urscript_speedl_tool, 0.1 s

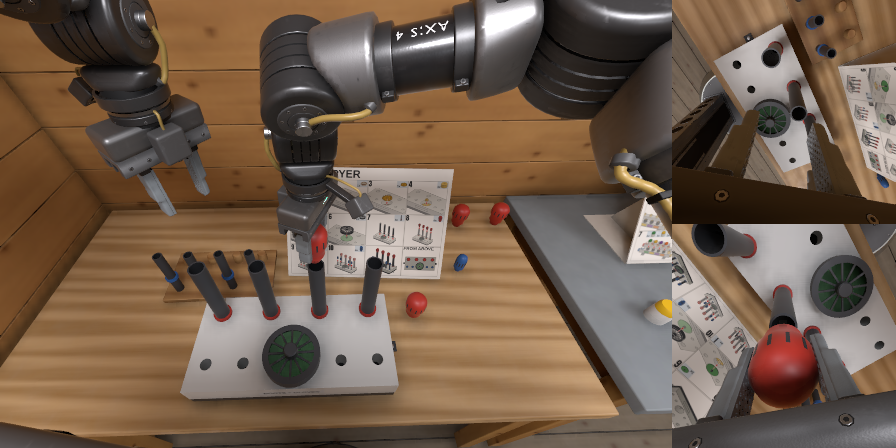R -39 384 318, -1 100 -1, -37 -1 -93, 46. L -214 272 313, -1 100 1, 61 0 79, 44. Base. Camera 696, 0 73 69, 100 0 0

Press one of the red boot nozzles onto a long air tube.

speedl(in_tool([0.000, 0.000, 0.000, 0.00, 0.00, 0.00]), a=5) # right
rq_move(170) # right
speedl(in_tool([0.000, 0.000, 0.000, 0.00, 0.00, 0.00]), a=5) # left
rq_move(153) # left
set_base([0.000, 0.000, 0.00])
